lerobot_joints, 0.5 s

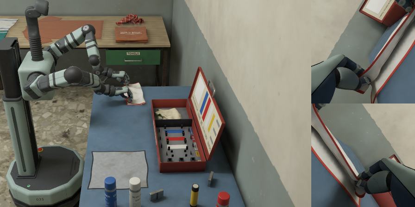R joints 125 30 43 119 23 52 -35, 584 -105 25, 56 5 -83, 80 21 56, 0, tips 12 36 104, 19 41 105, 4 38 106, -10 38 102. L joints 122 17 53 118 59 56 0, 569 81 27, 57 3 -82, -82 12 -57, 0, tips 10 -35 104, 18 -41 105, 2 -39 106, -11 -38 102. Torso joints 554. Base. Camera 556 -1992 1132, 8 85 -52, 100 -8 3
{"right_j1.pos": 125.5, "right_j2.pos": 29.8, "right_j3.pos": 43.3, "right_j4.pos": 119.1, "right_j5.pos": 23.0, "right_j6.pos": 52.3, "right_j7.pos": -35.3, "right_grip.pos": 0, "right_thumb_x.pos": 12.3, "right_thumb_y.pos": 36.5, "right_thumb_z.pos": 103.8, "right_index_x.pos": 18.6, "right_index_y.pos": 41.2, "right_index_z.pos": 105.2, "right_middle_x.pos": 4.0, "right_middle_y.pos": 38.5, "right_middle_z.pos": 105.8, "right_ring_x.pos": -10.3, "right_ring_y.pos": 38.2, "right_ring_z.pos": 102.0, "left_j1.pos": 122.5, "left_j2.pos": 17.1, "left_j3.pos": 53.4, "left_j4.pos": 118.4, "left_j5.pos": 59.4, "left_j6.pos": 56.0, "left_j7.pos": 0.2, "left_grip.pos": 0, "left_thumb_x.pos": 10.4, "left_thumb_y.pos": -35.0, "left_thumb_z.pos": 104.4, "left_index_x.pos": 18.1, "left_index_y.pos": -41.3, "left_index_z.pos": 105.2, "left_middle_x.pos": 2.0, "left_middle_y.pos": -38.8, "left_middle_z.pos": 105.5, "left_ring_x.pos": -10.5, "left_ring_y.pos": -38.3, "left_ring_z.pos": 102.2, "t1.pos": 554.3, "forward.pos": 0.0, "left.pos": 0.0, "turn_left.pos": 0.0}

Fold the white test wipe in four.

{"right_j1.pos": 125.4, "right_j2.pos": 29.7, "right_j3.pos": 43.0, "right_j4.pos": 119.2, "right_j5.pos": 22.5, "right_j6.pos": 52.8, "right_j7.pos": -35.8, "right_grip.pos": 0, "right_thumb_x.pos": 13.3, "right_thumb_y.pos": 33.5, "right_thumb_z.pos": 102.3, "right_index_x.pos": 18.2, "right_index_y.pos": 46.1, "right_index_z.pos": 104.2, "right_middle_x.pos": 3.0, "right_middle_y.pos": 50.5, "right_middle_z.pos": 105.7, "right_ring_x.pos": -11.8, "right_ring_y.pos": 53.3, "right_ring_z.pos": 103.5, "left_j1.pos": 122.4, "left_j2.pos": 17.2, "left_j3.pos": 53.2, "left_j4.pos": 118.5, "left_j5.pos": 59.3, "left_j6.pos": 56.2, "left_j7.pos": 0.2, "left_grip.pos": 0, "left_thumb_x.pos": 13.0, "left_thumb_y.pos": -34.5, "left_thumb_z.pos": 101.9, "left_index_x.pos": 17.6, "left_index_y.pos": -47.8, "left_index_z.pos": 105.3, "left_middle_x.pos": 2.6, "left_middle_y.pos": -48.3, "left_middle_z.pos": 105.0, "left_ring_x.pos": -11.5, "left_ring_y.pos": -51.9, "left_ring_z.pos": 103.2, "t1.pos": 554.3, "forward.pos": 0.0, "left.pos": 0.0, "turn_left.pos": 0.0}
